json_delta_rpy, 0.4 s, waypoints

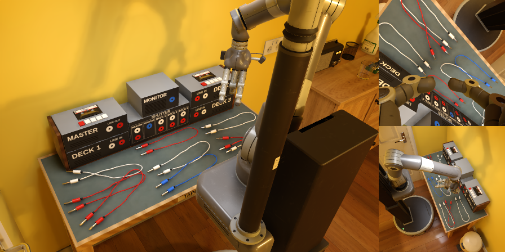R 452 -221 287, -7 4 -100, -67 74 8, 20, tips 0 -23 158, 30 125 157, 0 21 160, -30 125 157. Camera -363 570 996, 63 -45 -63, -55 -83 4

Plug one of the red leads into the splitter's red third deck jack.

{"arm": {"position": {"x": -5.0, "y": -16.4, "z": -1.6}, "rotation": {"roll": 0.3, "pitch": -1.3, "yaw": 2.7}, "thumb": {"thumb_x": 0.0, "thumb_y": 0.5, "thumb_z": -0.7}, "index": {"index_x": 0.0, "index_y": 0.2, "index_z": 0.4}, "middle": {"middle_x": 0.0, "middle_y": -0.1, "middle_z": -0.2}, "ring": {"ring_x": 0.0, "ring_y": 0.2, "ring_z": 0.4}}}
